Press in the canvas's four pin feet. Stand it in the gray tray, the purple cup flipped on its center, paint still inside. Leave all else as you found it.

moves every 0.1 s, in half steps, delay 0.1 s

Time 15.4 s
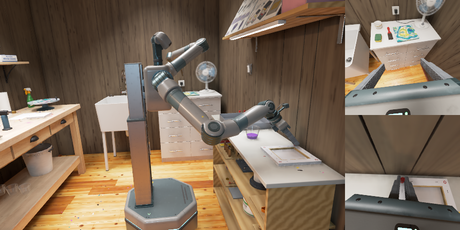C514 R662616522563578494491500400015e542584495 L506539806517572568599486490128e560471713

hold
R496494499
hold
hold
hold
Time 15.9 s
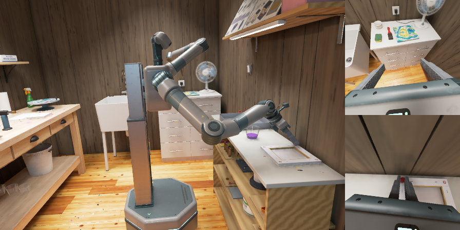C514 R662616522563578494491500400015e542584495 L505539807517572568599486490128e560471714

R496496499
hold
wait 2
R498498499500500500517
hold
hold
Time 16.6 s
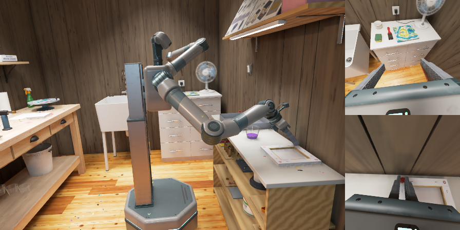C514 R661616521563578494491500400019e542584494 L505539807517572568599486490128e560471714

hold
R499496502
R499486502
R499470502
R497448508500498500500
R496434518
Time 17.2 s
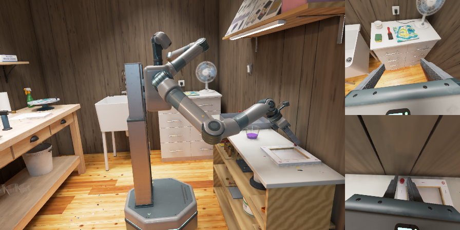C514 R661613521563578494491500400032e543583494 L505539807517572568599486490128e560471714

R491442550500492500500
R490462585500486500500
R486486616500480500500
R485494630500478500500
R484496634501478498500
